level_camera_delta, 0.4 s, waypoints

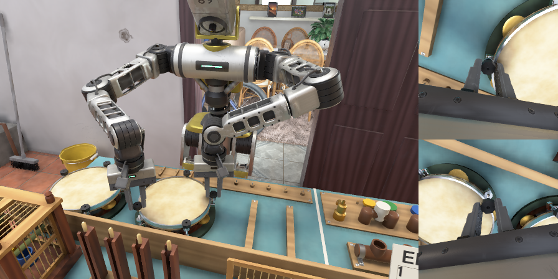R -191 487 528, 0 100 0, -95 0 -30, 22. L 15 519 610, 0 100 0, -100 0 -2, 23. Base. Camera 1398, 0 48 88, 100 0 0

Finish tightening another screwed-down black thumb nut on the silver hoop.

R499521501500500500478 L500500500500501500513 B500500500
